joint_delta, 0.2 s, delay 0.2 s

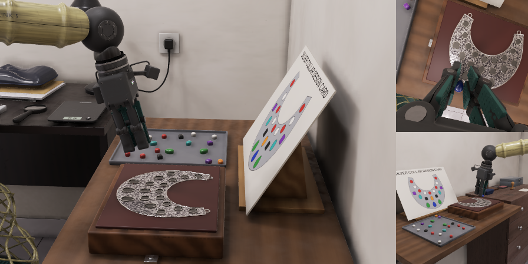R joints 137 52 46 104 -72 -68 31, 770 -328 982, 25 4 -97, 17 -99 0, 16. Torso joints 483. Base. Camera 1123 -1292 1380, -21 91 -35, 97 23 1

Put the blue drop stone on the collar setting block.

R490524487464494503435493 B500500500
